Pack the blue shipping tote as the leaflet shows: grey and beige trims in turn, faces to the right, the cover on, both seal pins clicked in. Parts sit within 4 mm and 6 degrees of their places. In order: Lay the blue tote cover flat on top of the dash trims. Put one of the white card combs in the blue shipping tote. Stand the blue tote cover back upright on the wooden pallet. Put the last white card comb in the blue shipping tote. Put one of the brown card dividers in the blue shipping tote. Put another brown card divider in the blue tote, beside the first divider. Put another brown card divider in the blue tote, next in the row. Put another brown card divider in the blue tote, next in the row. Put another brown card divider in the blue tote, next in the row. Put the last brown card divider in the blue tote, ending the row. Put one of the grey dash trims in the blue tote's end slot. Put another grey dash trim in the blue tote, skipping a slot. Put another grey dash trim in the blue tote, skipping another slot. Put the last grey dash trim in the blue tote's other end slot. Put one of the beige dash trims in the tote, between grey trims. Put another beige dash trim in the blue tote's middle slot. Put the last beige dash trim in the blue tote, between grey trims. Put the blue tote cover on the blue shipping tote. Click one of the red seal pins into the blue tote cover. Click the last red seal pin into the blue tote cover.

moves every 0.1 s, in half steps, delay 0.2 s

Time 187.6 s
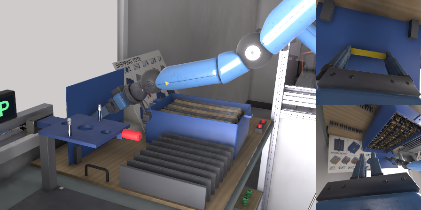C518 R591564619435575488518500402016e680555574 L456600545428561534457501410090e569538499

L502364498
L502358500
L505356503504498499500
L514360509507496493500
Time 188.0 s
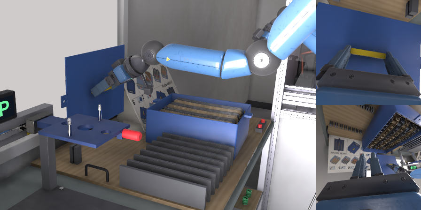C518 R591563618435575488518501402016e680555574 L457573545428561534457500410090e574542497

L539374518519490479500
L568396528530482463500
L594430538535474450500
L612466543539468441500
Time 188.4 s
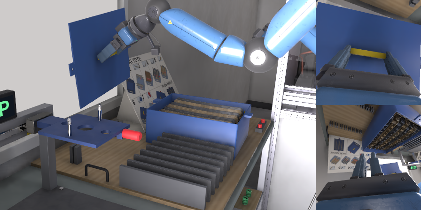C518 R591564618435575488518500402016e680555574 L465547549436568537467520408090e571539500

L619498547538466436500
L619520547534464433500
L619530545530462433500
L621532545527460430500
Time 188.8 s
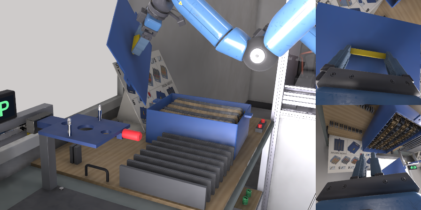C518 R591564618435575488518500402016e680555574 L491546558462581544510551415090e574540503

L622534543521460429500
L620536543516460430500
L620550543511460429500
L616566542508462430500
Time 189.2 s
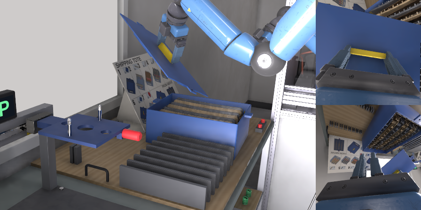C518 R591564618435575488518500402016e680555574 L517554568492586551562544435090e581544503

L603586537505468438500
L584602529502474449500
L557610520501482465500
L534608511500490478500
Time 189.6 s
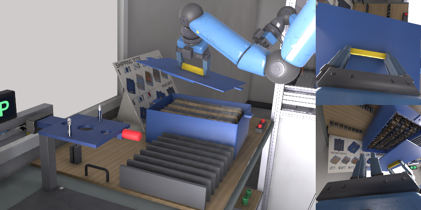C518 R591564619435575488518500402016e680555574 L539572576518582555589510456090e591549501

L517582506500494488500
L508552502
L502524500500500500500
hold
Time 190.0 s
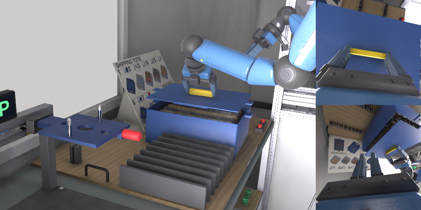C518 R591564618435575488518501402016e680555574 L544591578524579556592500461090e595551499

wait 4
L500496498
hold
hold
hold
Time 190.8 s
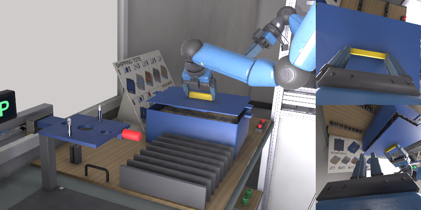C518 R591564618435575488518500402016e680555574 L544592577524580556592500460090e595551499

L498512500502500500500
L498524500504498503500
L498524498504498503500
L499518496
L501510496
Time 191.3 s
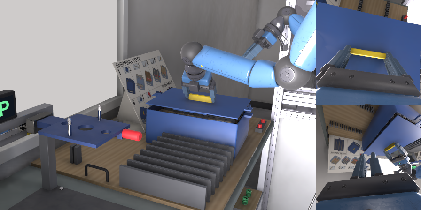C518 R591564618435575488518500402016e680555574 L543596578523579557592502461090e596551498

L505504497
L509500498
L511500498
L508500502500500500500
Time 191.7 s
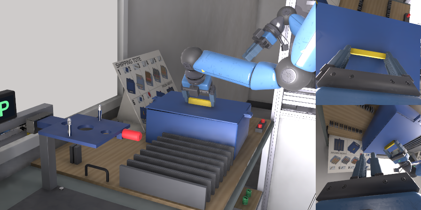C518 R591564618435575488518501402016e680555574 L544598577523579557592502461090e596552497

L507502504500500498500
L506502501500500498500
L504502501
L502502500
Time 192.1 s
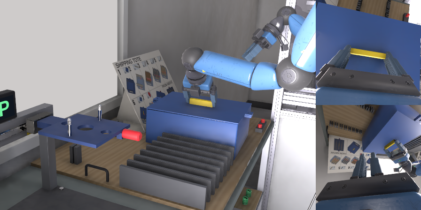C518 R591564618435575488518500402016e679555574 L544598577524579557592500461090e596552498

L500502498
hold
L500502498500500500500
hold
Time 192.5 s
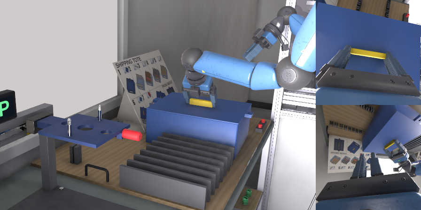C518 R591564618435575488518501402016e680555574 L544599577524579557592500461090e596551498

hold
L500498500
hold
hold
hold
L500500500500500500510
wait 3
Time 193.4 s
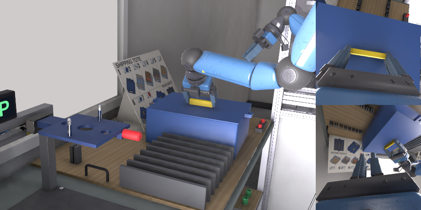C518 R591564618435575488518501402016e680555574 L544599577524579557592500461090e596551498

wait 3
L500498498
hold
hold
R504498511500508498500 L496488489
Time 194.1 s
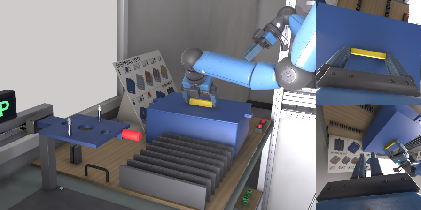C518 R591564618435575488518501402016e680555574 L544599577524579557592500461094e596551498

R511498527499520496500 L493472482500500500460
R521496547499538496500 L497450485500502502460
R531492568501552494500 L507432493498506508460
R535490577501560496500 L534434511497518524500
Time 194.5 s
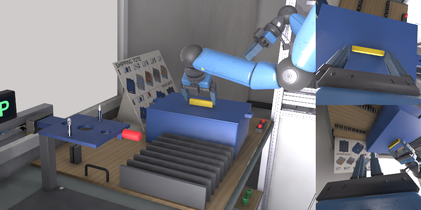C518 R593563624436577498502500400016e680555574 L543592574524579556592501460094e596552497

R533490576500558502500 L565448530496532540500
R525492558501544504500 L593472544491548553500
R515496536502526502500 L610492551487560563500
R509498516502512500500 L616500552483564564500
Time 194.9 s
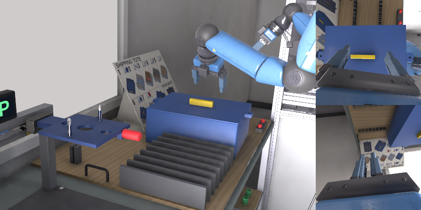C518 R600561640440577524463500407016e681555574 L556581580512587549576523440094e604554497

R503498505502504500500 L614502552477566561460
L614508552474568558464
L612516551470568555500
L608536551468564548500
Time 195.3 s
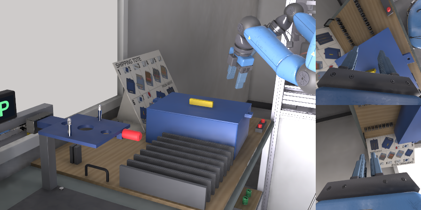C518 R601561642441576528458500409016e682555573 L582582591489594533521535409040e614554501

L599558547467558542500
L580586537471546533500
L560606527477534522500
R498500498 L536616513485522511500
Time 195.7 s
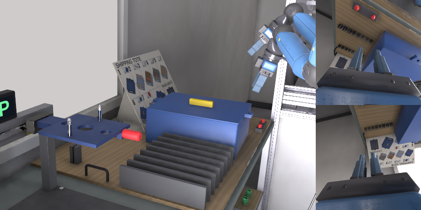C518 R601561642441576528458500409016e682555573 L603595602468593519471509405032e622551511

L517612506493510505500
L504584501
L500552500502500498500
L498526498
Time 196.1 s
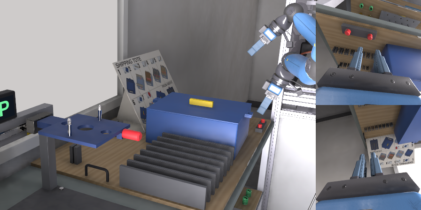C518 R601561642441576528458500409016e682555573 L609618604464592515460499408032e624549517

hold
hold
hold
hold
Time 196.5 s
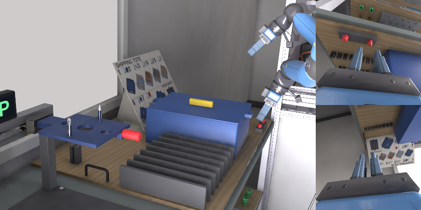C518 R601561642441576528458500409016e682555573 L608621604464592516461500408032e624549517

hold
L498516502
L498532502
L500536502
L500532500500500500500
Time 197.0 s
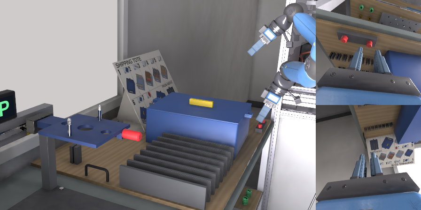C518 R601561642441576528458500409016e682555573 L608625604464592515461500408032e624549518

L500520500
hold
hold
L500500498500500500468
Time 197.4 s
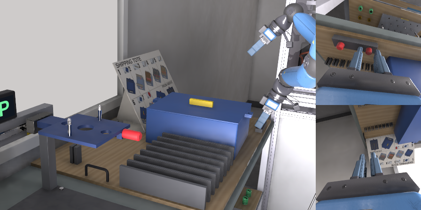C518 R601561642441576528458500409016e682555573 L608629604464592515461500408032e624548520

hold
hold
hold
hold
hold
